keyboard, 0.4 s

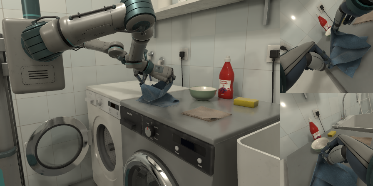R 148 138 1012, 41 59 69, 87 -4 -49, 0, tips 19 46 120, 30 55 121, 6 50 122, -8 29 64, -17 31 56. L 13 160 1099, 17 99 2, -97 17 -15, 0, tips 17 -44 122, 24 -48 119, 6 -50 124, -8 -28 64, -17 -31 57. Camera 1107, 0 20 98, 100 2 0

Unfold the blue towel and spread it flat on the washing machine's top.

R> a4 r43 s10 i13 e8 L> a11 r52 w45 i2 q7 l7
